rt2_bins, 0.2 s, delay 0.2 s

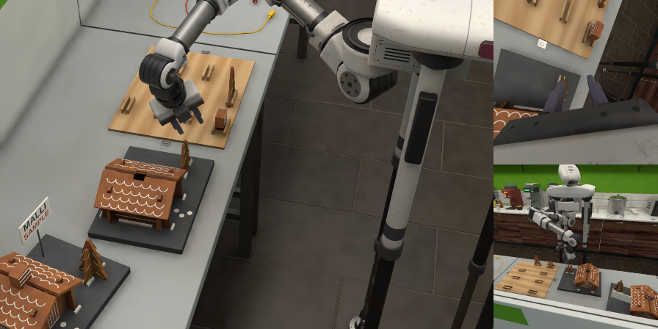R 632 73 133, -18 -37 -91, -77 -53 36, 42. Base. Camera 194 1469 1383, 15 -71 -69, -97 -23 3

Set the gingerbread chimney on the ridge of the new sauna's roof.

0 122 106 124 141 117 103 157 128 128 128
